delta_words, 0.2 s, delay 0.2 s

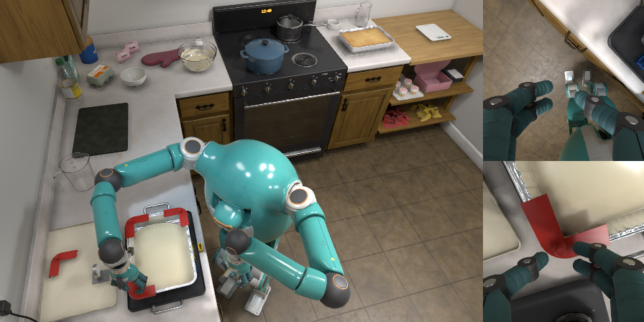R -362 1171 458, 6 100 -7, 100 -6 -3, 28, tips 0 -26 145, 12 19 147, -12 18 146. L -12 1131 479, -1 100 -2, -80 0 61, 24, tips 0 21 146, 12 -20 146, -12 -20 147. Base. Camera 2187, 0 75 66, 100 0 0

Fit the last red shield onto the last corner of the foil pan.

R left 45 up 39 away 22 cw 13 close 3t500505500i500503500m500502500 L right 0 close 1t500501500i500499500m500500500 B500500500
